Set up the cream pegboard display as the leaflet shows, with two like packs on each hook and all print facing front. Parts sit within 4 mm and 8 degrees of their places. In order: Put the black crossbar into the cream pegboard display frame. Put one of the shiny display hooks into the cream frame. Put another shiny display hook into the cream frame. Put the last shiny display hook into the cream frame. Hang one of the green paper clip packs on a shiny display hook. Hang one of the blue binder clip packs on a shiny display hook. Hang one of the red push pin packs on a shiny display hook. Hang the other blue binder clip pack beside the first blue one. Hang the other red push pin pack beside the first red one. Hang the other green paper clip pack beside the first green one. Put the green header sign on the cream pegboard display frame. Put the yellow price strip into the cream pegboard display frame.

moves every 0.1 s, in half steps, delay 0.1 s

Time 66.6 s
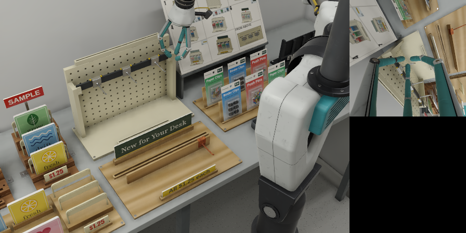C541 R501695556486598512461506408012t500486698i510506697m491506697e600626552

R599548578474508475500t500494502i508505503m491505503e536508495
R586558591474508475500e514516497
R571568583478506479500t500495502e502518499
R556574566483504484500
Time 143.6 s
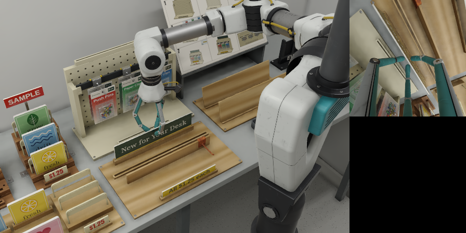C541 R482740513500600500455500410019t500484699i514508699m486508699e563650544

Rt500504500i496497500m504498500
Rt500504500i496497500m504498500
Rt500504500i496498500m504498500
Rt500504500i500500499m505498500
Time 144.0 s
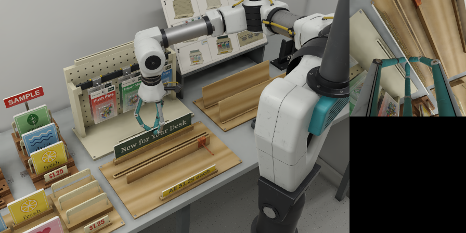C541 R482740513500600500455500410008t500490699i509505700m491505700e563650544

Rt500499500m505497500
Rt500501500i498498499m502499499
Rt500505498i491495497m506497496
Rt500510496i485492495m512494494
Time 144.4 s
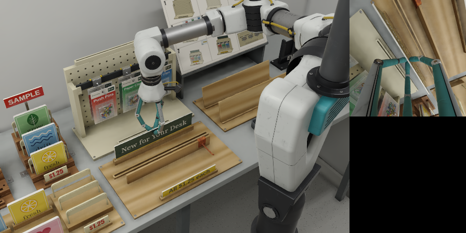C541 R482740513500600500455500410005t500491699i510505699m494502700e563650544

Rt500512495i483490493m515492493
Rt500510496
hold
Rm514493494
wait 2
R501480497
R501462497
R501438497
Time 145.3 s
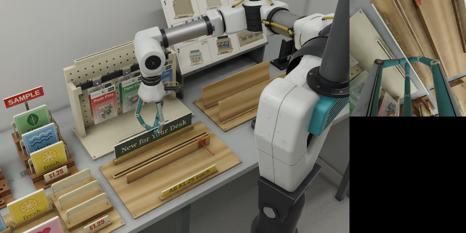C541 R482740513500600500455500410001t500494698i508504699m496501698e563650544

R500422496
R501400497
R501378497
R501360497500500500500
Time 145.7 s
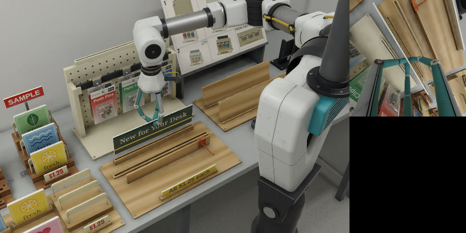C541 R482729513500600500455500411001t500494698i508504699m496501698e564646546

R501352497e504430512
R500350496e503428510
R501348497
R499348498
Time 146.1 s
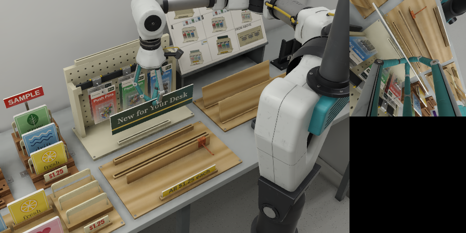C541 R482706514499600500455500411000t500494698i508504699m495501698e564635547

R496350504
R485356519502500499500
R472364539505500497500e479416488
R455384563507500496500e469414482
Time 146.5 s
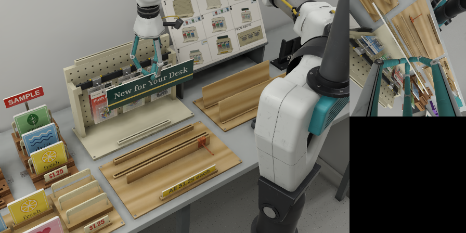C541 R481682515500600500455500411000t500494698i508504699m495501698e562624547

R441404583511500495500e461418475
R429428599511500495500
R424442607513500496500
R421456611512500496500
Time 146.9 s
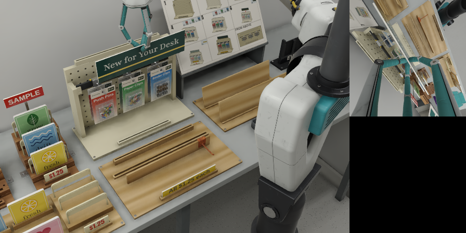C541 R473665527502600504456505411000t500494698i508504699m495501698e556611544

R424468612512500496500
R428484606510500497500
R434498596
R447510578
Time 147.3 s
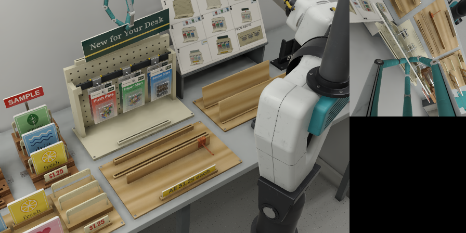C541 R461660546505599509456510411000t500494698i508504699m495501698e544606537

R462512557
R479510533
hold
hold
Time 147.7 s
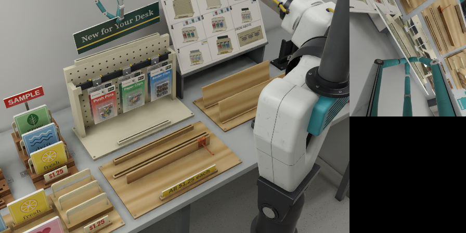C541 R453661557506599510456512411000t500494698i508504699m495501698e535606530

R501498497503498501500
hold
hold
hold
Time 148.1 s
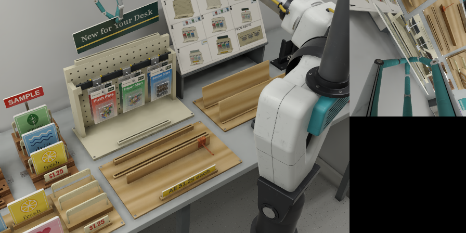C541 R453662558505599511456512411000t500494698i508504699m495501698e535606530

R500506496499498498500
R497516495
R497524495496498497500
R498524492
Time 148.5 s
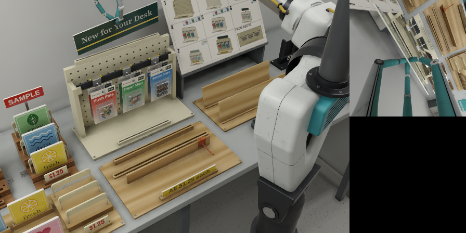C541 R453663558506599511457512410000t500494698i508504699m495501698e535606530

R502518490
R507510487
R507506487
R506502486
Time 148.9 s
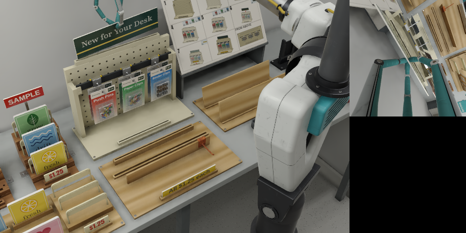C541 R453667557506599510457512410000t500494698i508504699m495501698e535608531

R500504491497500499500
R496504496
R492504502495500498500
R491504500495500498500
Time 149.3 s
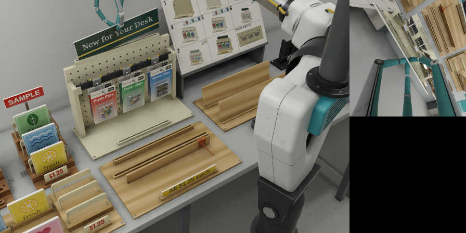C541 R453668557507599509457511410000t500494698i508504699m495501698e535609531

R491506500495500498500
R492508497494500501500
R494508496495500503500
R496510496495500503500
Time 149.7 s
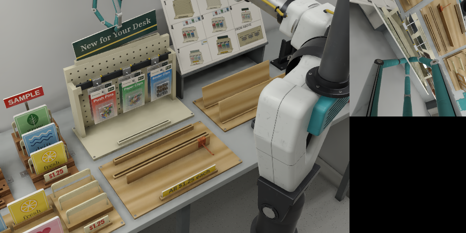C541 R451669557507600505457508410000t500494698i508504699m495501698e531610528

R499510498496500504500
R502510499496500504500
R504510500494500505500
R505510502494500505500i483492493
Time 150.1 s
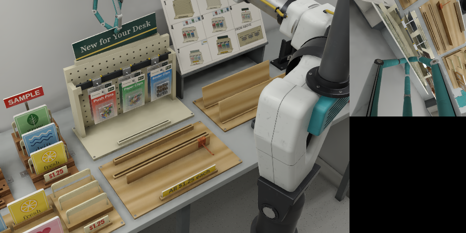C541 R451671557505600503457505410000t500493698i508503699m496501698e532611529

R507512501494500505500
R507512501496500506500
R506508499
R504504498499500503500
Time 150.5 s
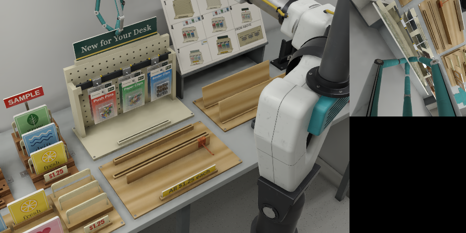C541 R451673558502600499457500410000t500493698i508504699m496501698e534613531

R503500496
hold
hold
hold
Rt500505498i492495497m507497497
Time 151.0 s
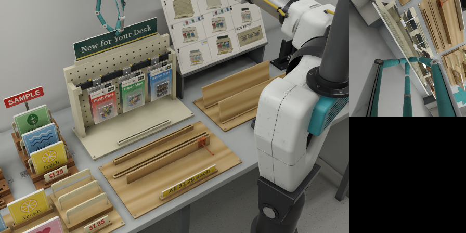C541 R452673558501600499457499410000t500494698i508504699m496501698e536614533

Rt500499500i500500501m500500501
Ri501500500m499500500
Rt500499500i501501500m499501500
Rt500498500i501501499m498501499
Rt500497500i502501500m498502500
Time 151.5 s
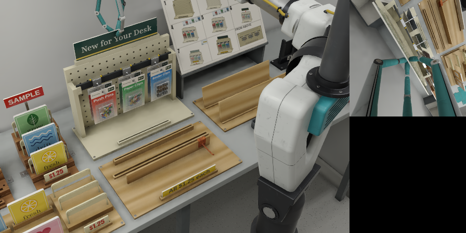C541 R452674558501600499457499410004t500492698i510505700m494502699e536614533

Rt500495500i504502499m494504500
Rt500496501i503502500m494505501
Rt500497501
Rt500498501
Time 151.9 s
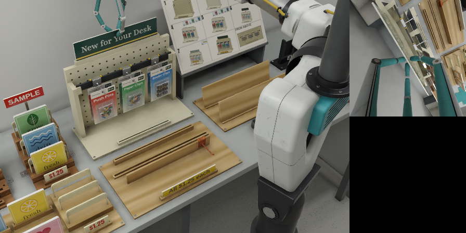C541 R452674558501600499457499410014t500487699i513507699m489505699e536614533

hold
hold
R501478497t500498500i501501500m498501500
R504460494
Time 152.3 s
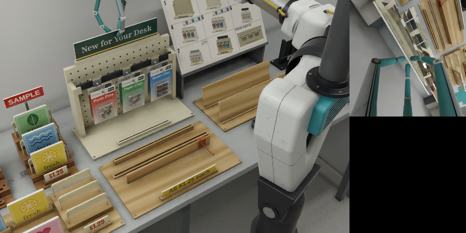C541 R452674558501600499457499410017t500485699i514507699m487507699e536614533

R513450478
R529456454
R550474426
R567492401
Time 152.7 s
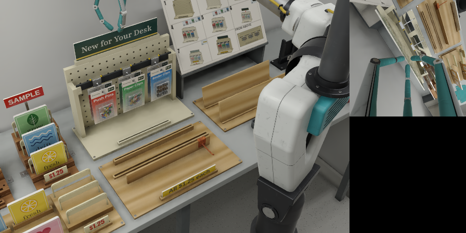C541 R454667554501600499457500410021t500483699i515508699m485508699e538611534

R580506384
R585514375
R584518373
R584524373497500499500
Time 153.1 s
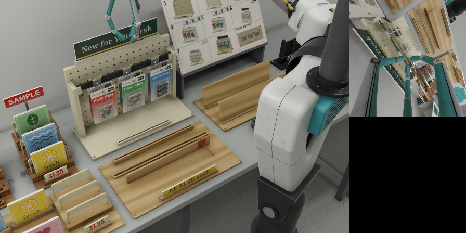C541 R466668537500600500457500410021t500483699i515508699m485508699e551613542

R583536376
R582548378496500502500
R578560383
R573572387496502504500
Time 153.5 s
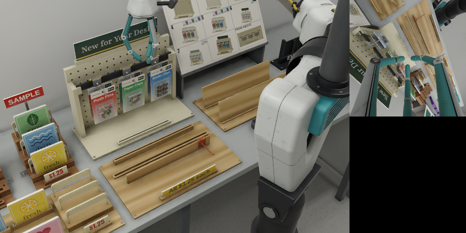C541 R479674518499600500457499410021t500483699i515508699m485508699e561617546

R569584396496502504500
R567596401495502507500
R562604410495500507500e536554509
R560610414496500509500e535558507
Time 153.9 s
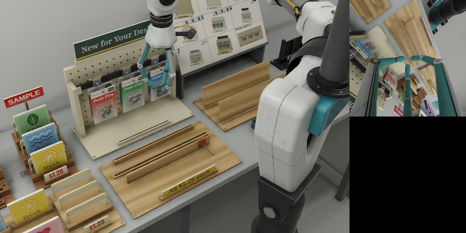C541 R490688501496600498456496410021t500483699i515508699m485508699e567624549

R557614418496500509500e531558504
R555616419496502509500e528562502
R555614419496502509500
R555614419496502509500
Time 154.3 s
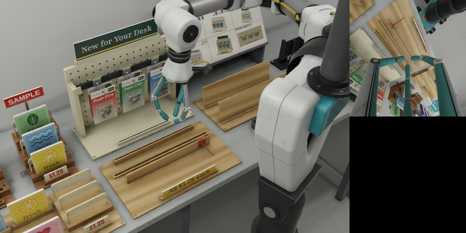C541 R499707488491600496456493410021t500483699i515508699m485508699e571633549

R554616419496500509500
R553616422496500509500
R544614436497500508500e516570487
R534610452e516566487
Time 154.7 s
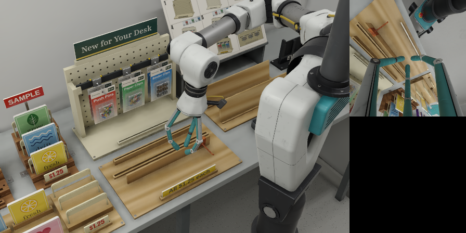C541 R507726476486599494456489411021t500483699i515508699m485508699e572645548

R521592470498500505500e516550487
R511570481499500503500e514536493
R504542491
hold
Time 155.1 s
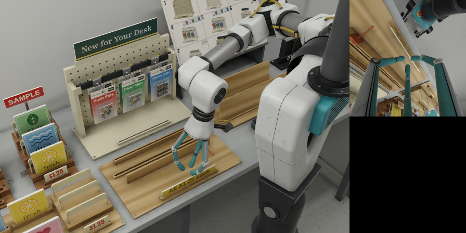C541 R510741471484598493456487411021t500483699i515508699m485508699e574654546

hold
hold
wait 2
R499512498
R499526498
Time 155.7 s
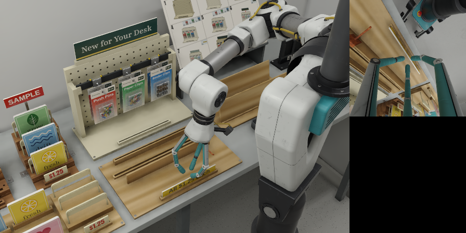C541 R510742471484598493457487411021t500483699i515508699m485508699e574656545

R499536498
R498536496
R500532496
R500528496
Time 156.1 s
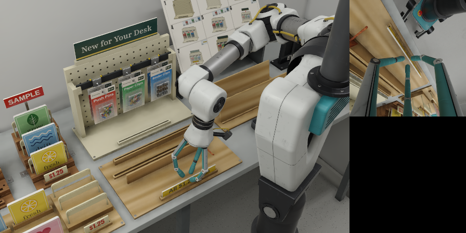C541 R510748471484598493456487411021t500483699i515508699m485508699e574658545

R501520497
hold
hold
hold
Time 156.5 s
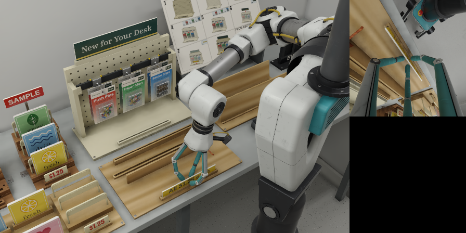C541 R510751471484598493456487411021t500483699i515508699m485508699e575660544

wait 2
Rt500503500i498499500m502499500
Rt500505500i496498500m504498500
Rt500505500m504498500
Rt500505500i496498500m504498500
Rt500505500i496498500m504498500
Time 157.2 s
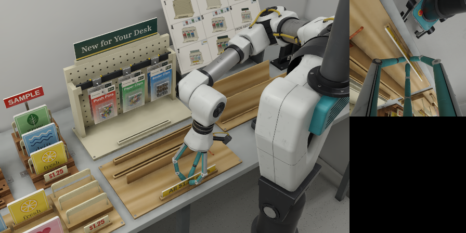C541 R510751471484598493456487411012t500488699i511506699m489506699e575660544

Rt500505500i496498500m504498500
Rt500505500i496498500m504498500
Rt500499500i501500500m504498500
Rm505498500
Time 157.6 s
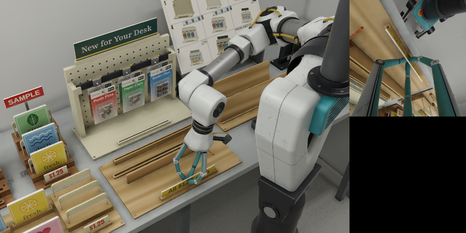C541 R510751471484598493456487411005t500493700i509506700m493504700e575660544

Rt500503499i497498499m502499499
Rt500508498i491495497m506497497
Rt500512496i485492494m510494494
Rt500512495i484491493m513492493
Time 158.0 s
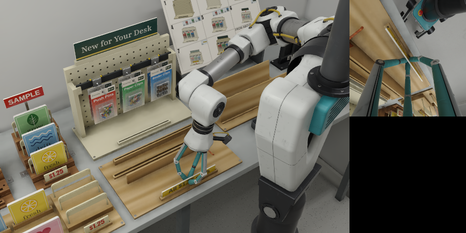C541 R510751471484598493456487411003t500494699i509506700m495503699e575660544

Rm513493494
hold
hold
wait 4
R499482498
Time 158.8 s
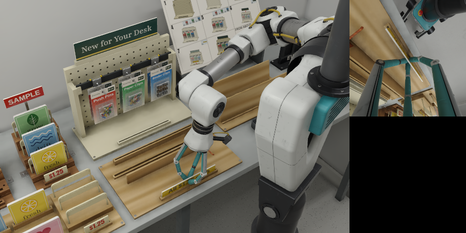C541 R510751471484598493456487411000t500496699i508506699m496503699e575660544

R499462498e504476512
R496436504e501460515
R488420513
R473408536504502498500
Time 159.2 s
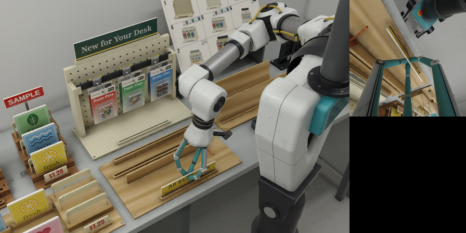C541 R510745471483598493457487411000t500496699i508506699m496503699e574658545

R458410559505500497500
R440432586510500497500
R430460605512500496500e502452513
R421486616513500496500
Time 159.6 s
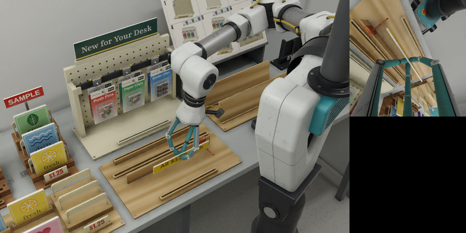C541 R503732482484599497456490411000t500496699i508506699m496503699e574649548

R417496620515500495500
R417502620516498496500
R417504620516498496500
R423512615514500497500e476488496
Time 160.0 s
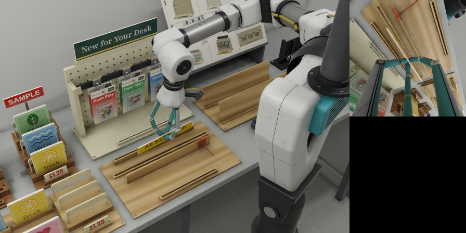C541 R490732502487599504457498410000t500496699i508506699m496503699e571644548

R429520607513500498500
R436530595511500499500
R442536585509500500500
R455536565506500499500
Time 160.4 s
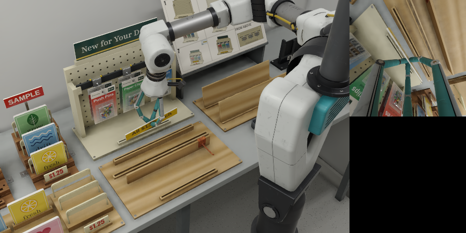C541 R478735520489599510457504410000t500496699i508506699m496503699e566643547

R467532550504500500500
R480520528
hold
hold
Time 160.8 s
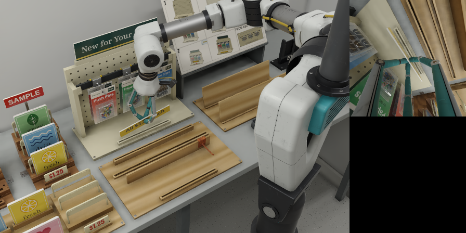C541 R473741528490599512457506410000t500496699i508506699m496503699e563646545

hold
hold
R502504495502498499500
R502512495504496498500
R503518492
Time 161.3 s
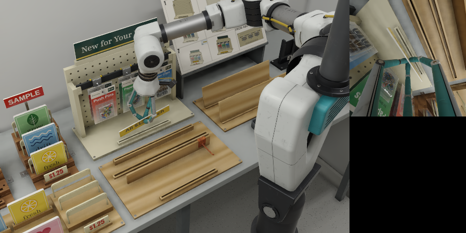C541 R473741529489599512457507410000t500496699i508506699m496503699e563646545

R503520492502496499500
R504516491
R505510488
R505506488
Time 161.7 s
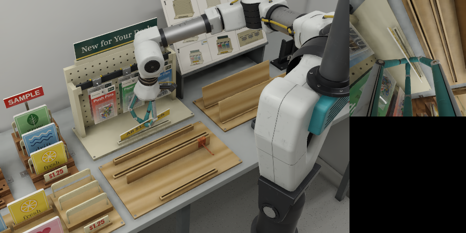C541 R473745528490599513459508409000t500496699i508506699m496503699e562648544

R504504489498500501500
R499504494496500502500
R496504497
R493504499495502503500
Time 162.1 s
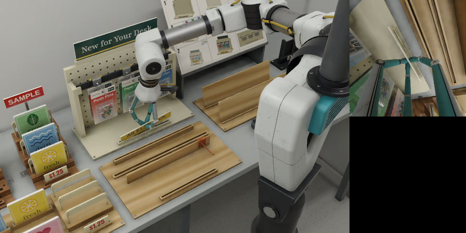C541 R474746527489599512459507409000t500496699i508505699m496503699e562648544

R493504499495502503500
R495504498495502503500
R496504497495500503500
R496504497493500504500
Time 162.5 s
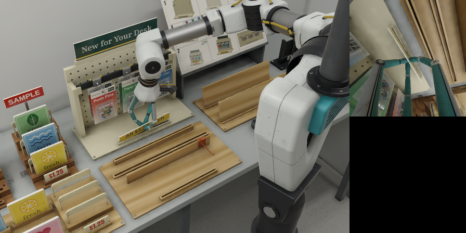C541 R473747527488599509458504409000t500496699i508506699m496503699e563649544

R495504498493500504500
R497504499494500505500
R499506498496500504500
R501506497495500507500
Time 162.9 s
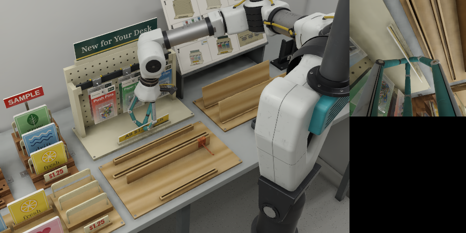C541 R472748527486599506458499409000t500495699i509505699m496503698e564651544

R501506497
R502506499495500507500
R502506499495500507500
R503508501495500507500
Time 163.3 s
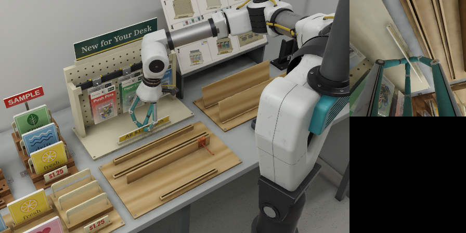C541 R472749527483599503458496409000t500495699i509505699m496502698e567652545

R504508500496500506500
hold
R504506498
hold
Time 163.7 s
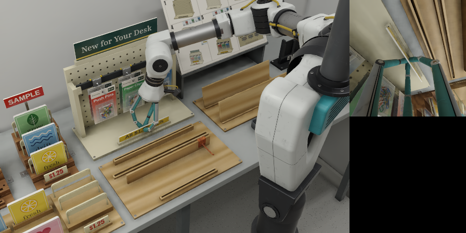C541 R472750527480598501459492409000t500496698i508505699m496503698e570653545

hold
R501498497
hold
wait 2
R501498497
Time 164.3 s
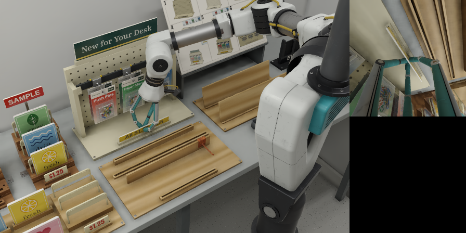C541 R472750527480598501459492409000t500496698i508505699m496503699e570653545

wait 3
Rt500510496m512494495
Rt500504498i492496497m506497497
Rt500499500i500500501m499501500
Rt500498500i501500500m498502500
Rt500497500i501501500m498502500
Rt500497500i501501499m498502500
Rt500497500i502501499m498502500
Rt500493501i505502500m494504501
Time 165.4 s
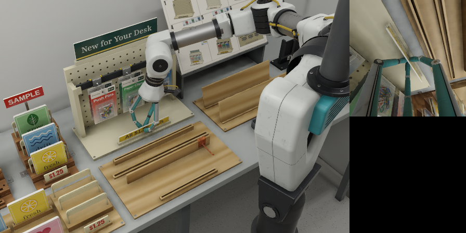C541 R472750527480598501459492409006t500492699i510506699m493504699e570653546

Ri504502501
Ri501500501
Rm499500500
hold
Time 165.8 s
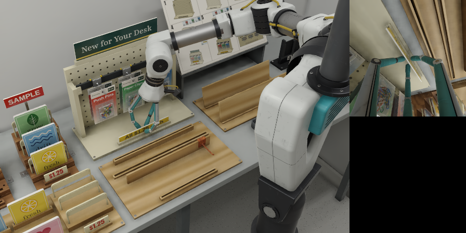C541 R472750527480598501459492409018t500485699i514508700m487508699e570653546

hold
R504484498t500498500i502501499m498501500
R509470496
R514452493t500498500i502501500
R521444485t500497500i502501500m498501500
